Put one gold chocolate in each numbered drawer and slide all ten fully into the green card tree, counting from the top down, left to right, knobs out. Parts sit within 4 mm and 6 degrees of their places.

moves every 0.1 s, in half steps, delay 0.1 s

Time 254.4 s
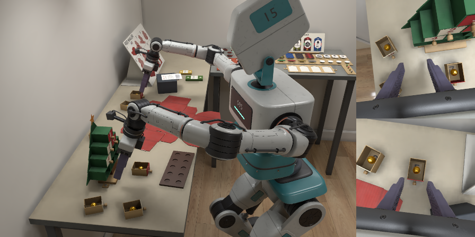C531 R446699672466594506518500598056e542651662 L444690481465594504514501599056e525626433

L559500419501500498500e562502422
L561500419e564504429
L558498422e566506436
L554498427e563508445
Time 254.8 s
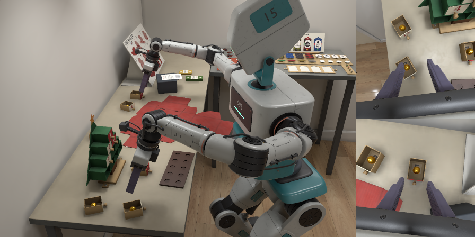C531 R446699672466594506518500598056e542651662 L458690464465594505514500599056e539626416

L539498446e549506462
L524498466
L511500485
hold
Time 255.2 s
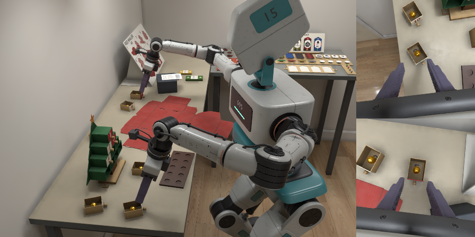C531 R446699672466594506518500598056e542651662 L465689453466594505514500599056e550628407

hold
hold
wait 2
R501500498
hold
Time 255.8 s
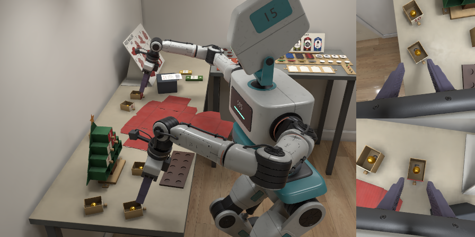C531 R446699672466594506518500598056e542651662 L465689453466594505514500599056e550628407

hold
hold
R496512501500502500500
R491524501
R484538503
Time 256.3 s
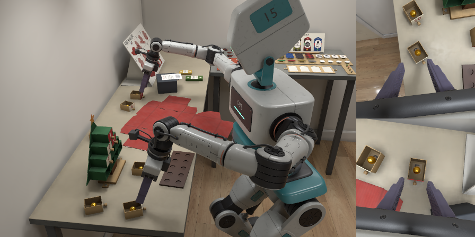C531 R446700671467594506518500598056e542651662 L465689453466594505514500599056e550628407

R482546502500500500497
R486542504
R491528503
R496514501499500502497
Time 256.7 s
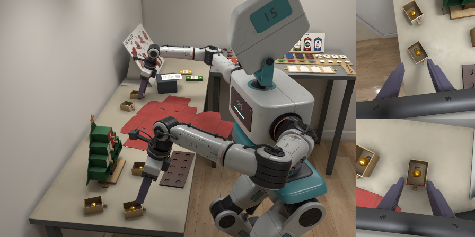C531 R442709672467594506519500598053e539651662 L465689453466594505514500599056e550628407

R498506499
R500502500500500500497
hold
R500500500500500500497
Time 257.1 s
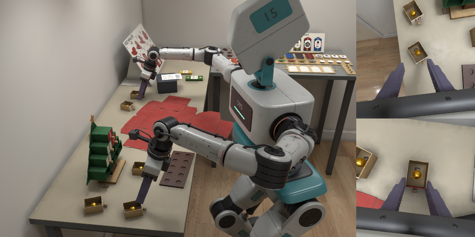C531 R442711672466594506519500598047e539651662 L465689453466594505514500599056e550628407

hold
hold
R500498500
R500490500
R501480496
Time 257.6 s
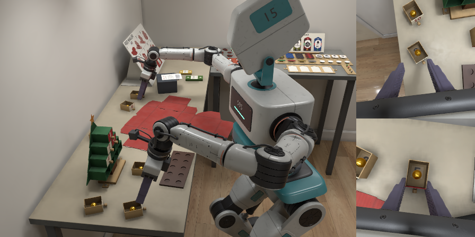C531 R442711672466594506519500598046e539651662 L465689453466594505514500599056e550628407

R505474480
R511470461
R519462437501500503500
R528456417
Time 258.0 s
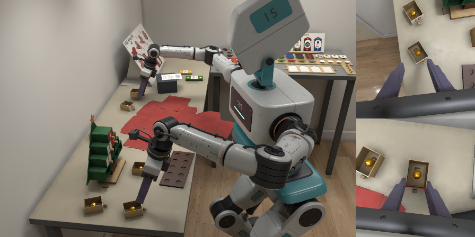C531 R443706668466594506519500598046e540651662 L465689453466594505514500599056e550628407

R529454407
R531456403499502502500
R529460400
R528464398499500502500
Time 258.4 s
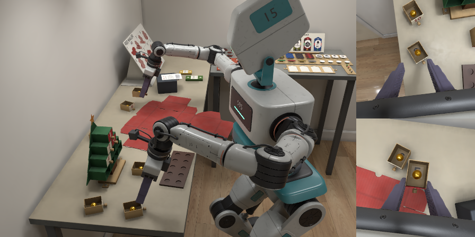C531 R449696648464593508520500598046e544651663 L465689453466594505514500599056e550628407

R523468394
R521474393
R518482390500500500500e455482485 Le500500500
R516490389499500502500
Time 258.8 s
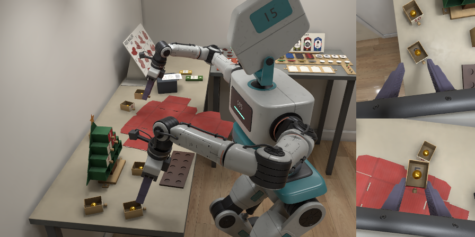C531 R455689626463593508520500598046e538650661 L465689453466594505514500599056e550628407

R512494390
R510502389497500501500
R506506388499502502500
R506506388e423474447
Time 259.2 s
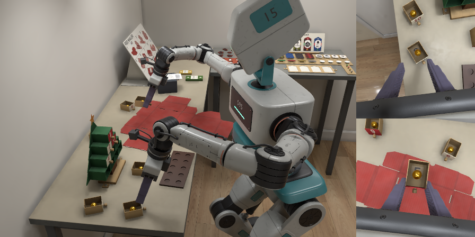C531 R458687602461592508520500598046e526645655 L465689453466594505514500599056e550628407

R506508388499500502500
R506506388
R506508388499500502500
R504506387e433480416
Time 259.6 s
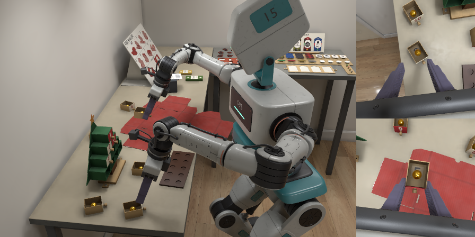C531 R459689577460591509521499598046e509640642 L465689453466594505514500599056e550628407

R506506390499500502500e440480408
R504506389499500504500e448482404
R502508389
R497506389499500502500
